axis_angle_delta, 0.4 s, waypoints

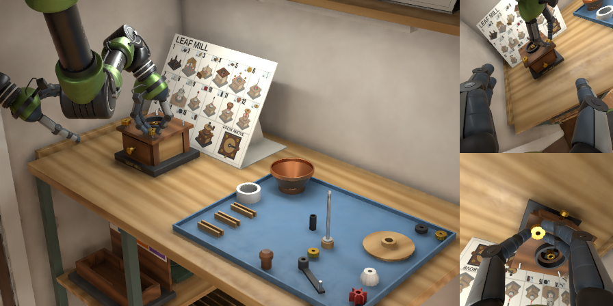R 502 53 129, -1 5 -100, -46 89 4, 16, tips 0 -16 145, 12 16 146, -12 17 146. L 307 135 211, 88 -10 -46, -37 -76 -54, 126, tips 0 75 145, 12 -74 147, -12 -74 147. Base. Camera -570 -1291 880, 64 63 -44, 69 -72 -3

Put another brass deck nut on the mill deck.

right position: -0.1 0.0 -0.4; gripper: 2.1; thumb: 0.0 -0.4 0.0; index: 0.0 0.3 0.0; middle: 0.0 0.4 0.0
left position: 0.0 0.0 0.0; index: 0.0 0.0 0.0; middle: 0.0 0.0 0.0
base: 0.0 0.0 0.0
